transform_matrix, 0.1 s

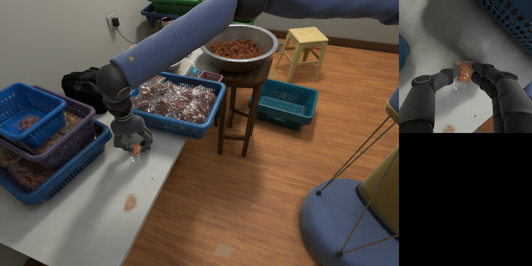R 1021 -405 24, 0 -9 -100, -100 4 0, 26, tips 0 -25 177, 15 23 178, -15 24 178. Camera 938 213 726, -18 -64 -74, -95 30 -3
matrix: -0.044 -0.999 -0.004 1.021 -0.995 0.044 -0.087 -0.405 0.088 0.000 -0.996 0.024; gripper: 0.026; thumb: 0.000 -0.025 0.177; index: 0.015 0.023 0.178; middle: -0.015 0.024 0.178

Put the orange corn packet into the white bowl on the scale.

matrix: -0.044 -0.999 -0.004 1.021 -0.995 0.044 -0.087 -0.405 0.087 0.000 -0.996 0.024; gripper: 0.012; thumb: 0.000 -0.015 0.174; index: 0.015 0.016 0.176; middle: -0.015 0.017 0.176
